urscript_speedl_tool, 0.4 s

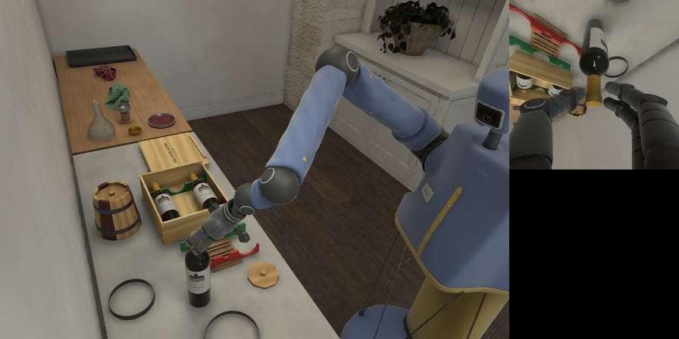R -118 800 758, -51 82 27, -50 -3 -87, 31, tips 0 -26 174, 15 28 176, -15 28 177. Base. Camera 1101, 3 59 81, 100 -5 0

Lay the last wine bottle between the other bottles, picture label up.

speedl(in_tool([-0.001, -0.001, 0.047, 0.00, 0.00, 0.00]), a=5)
rq_move(223)
set_thumb([0.000, 0.028, 0.001])
set_index([0.000, -0.030, 0.002])
set_middle([0.000, -0.033, 0.001])
set_base([0.000, 0.000, 0.000])
